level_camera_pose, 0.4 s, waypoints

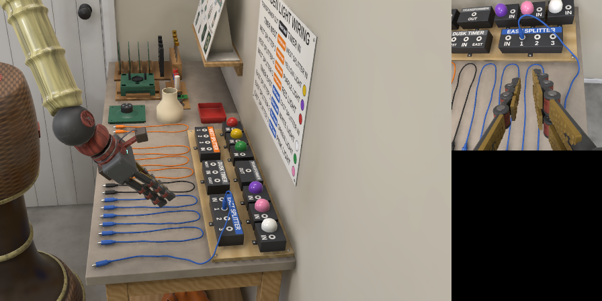R -117 697 971, 59 76 28, 28 13 -95, 19. Base. Camera 831, 2 51 86, 100 -5 0
R471674493559576528528513405019 B500500500

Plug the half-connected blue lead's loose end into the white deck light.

R451684475512598517537512408019
